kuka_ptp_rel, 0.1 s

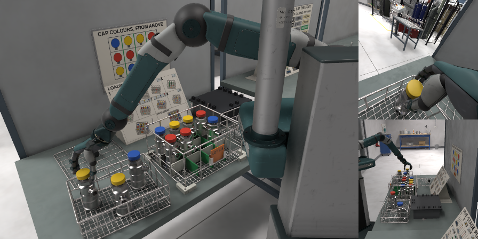R joints -84 65 77 -3 27, 106 702 899, -26 13 -96, 46 89 0, 59, tips 15 10 125, 24 83 126, 6 83 125. Torso joints 757. Base. Camera -559 307 1443, 88 9 -46, 7 -100 -6

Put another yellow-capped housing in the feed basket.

PTP_REL {A1 0.01, A2 -0.09, A3 0.12, A4 -0.04, A5 -0.01}
GRIP(57.0)
SET_thumb({thumb_x -0.1, thumb_y 3.3, thumb_z 0.0})
SET_index({index_x 0.0, index_y -2.5, index_z 0.0})
SET_middle({middle_x 0.0, middle_y -2.6, middle_z 0.5})
